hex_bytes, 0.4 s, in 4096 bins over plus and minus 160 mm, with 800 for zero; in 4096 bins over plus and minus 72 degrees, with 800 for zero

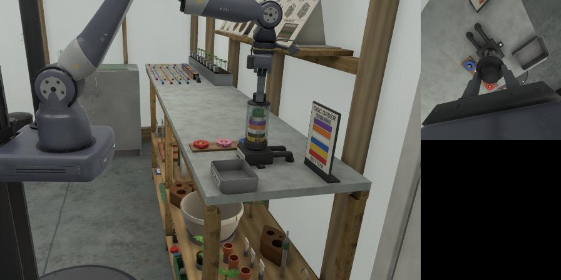R 154 227 1007, 0 100 0, -14 0 -99, 48. Base. Camera 434, 1 35 94, 100 -4 0

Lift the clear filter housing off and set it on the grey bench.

8048017FD8077F7BF46B0800800800
